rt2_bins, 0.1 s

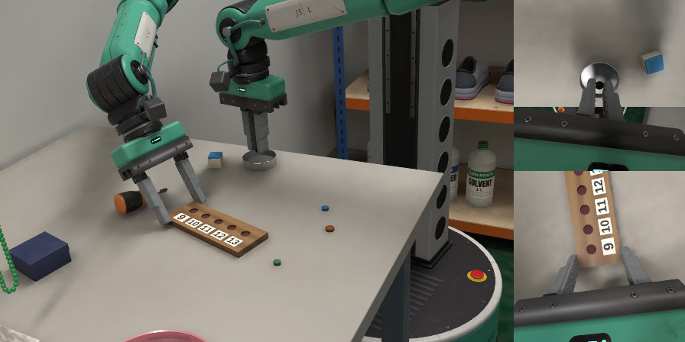R 680 15 17, 3 50 -87, 100 -8 -1, 59. L 481 8 40, 0 1 -100, 0 -100 -1, 11. Camera 1194 647 463, -66 -60 -45, -63 77 -10

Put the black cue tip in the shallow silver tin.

0 128 128 128 128 128 128 140 128 128 126 128 128 128 236
